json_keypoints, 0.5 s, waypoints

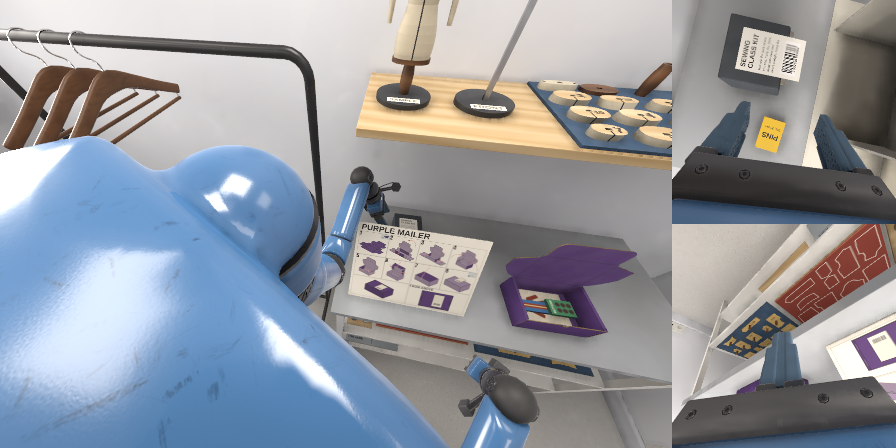R 443 -115 935, 41 7 -91, -17 99 0, 0. L 559 408 1007, 37 -32 -87, -69 -72 -3, 76. Base. Head 54 52. Camera 74 62 1683, 36 51 -78, 81 -58 0
{"right": {"points": [394.0, -122.5, 1044.5, 444.4, -124.5, 935.2, 441.1, -104.7, 935.1]}, "left": {"points": [515.1, 446.8, 1111.9, 526.0, 373.3, 1006.0, 593.0, 442.7, 1008.7]}, "base": [0.0, 0.0, 0.000], "head": [0.950, 0.899]}

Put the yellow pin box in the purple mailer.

{"right": {"points": [393.9, -122.4, 1044.6, 444.4, -125.0, 935.2, 440.9, -104.1, 935.2]}, "left": {"points": [500.1, 499.4, 1018.6, 498.1, 422.2, 914.9, 574.7, 480.8, 914.6]}, "base": [0.1, -0.1, 0.000]}
